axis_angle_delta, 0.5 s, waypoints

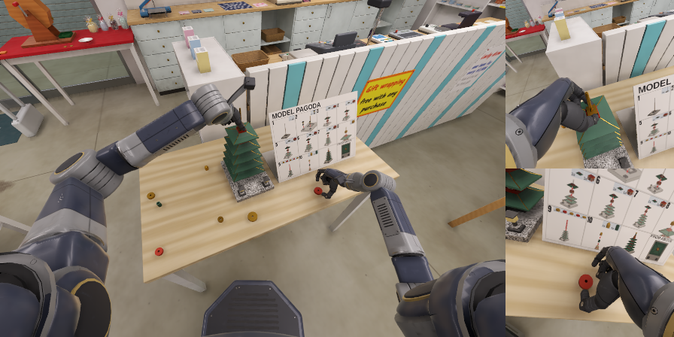R 521 -271 27, -5 34 -94, 99 15 0, 36, tips 15 12 112, 15 82 112, 6 44 74, -10 40 66, -22 39 60. L 622 50 270, 22 -42 -88, -90 -43 -2, 9, tips 15 -29 124, 15 -61 126, 6 -45 63, -10 -43 56, -22 -42 51. Base. Camera 109 1 680, 61 1 -79, 1 -100 0

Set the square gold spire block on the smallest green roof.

right position: 0.0 0.0 0.0; gripper: 3.6; thumb: 0.0 0.0 0.0; index: -0.1 0.0 0.0; middle: -0.1 0.0 0.0; ring: 0.0 0.1 -0.1; little: 0.0 0.0 0.0
left position: 0.0 0.1 -0.7; rotation: 0.70 -0.18 0.69 0.1; gripper: 0.0; thumb: 0.2 -1.5 -0.4; index: 0.2 1.4 -0.4; middle: 0.0 0.0 0.0; ring: 0.0 0.0 0.0; little: 0.1 0.1 0.0
base: 0.0 0.0 0.0
